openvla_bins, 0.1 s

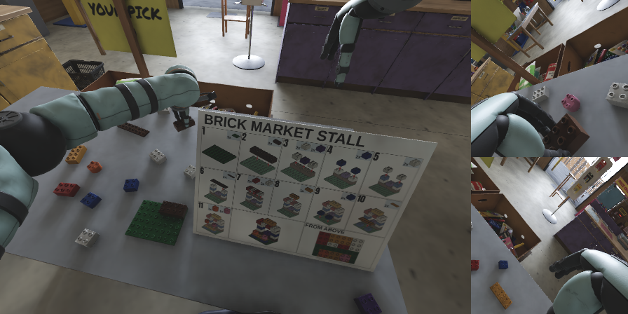R 167 -157 329, -2 65 76, 10 -76 64, 81, tips 13 -10 103, 18 89 104, 3 90 105. L -173 -120 635, -2 64 77, 56 65 -52, 26, tips 13 -19 104, 17 -57 105, 3 -57 105. Base. Camera 1271, 2 -64 -77

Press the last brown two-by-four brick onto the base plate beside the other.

128 128 128 128 128 128 255 128 128 128 128 128 128 128 128 128 129 116 111 126 133 134 35 128 128 128 128 128 128 128 128 128 128 128 128
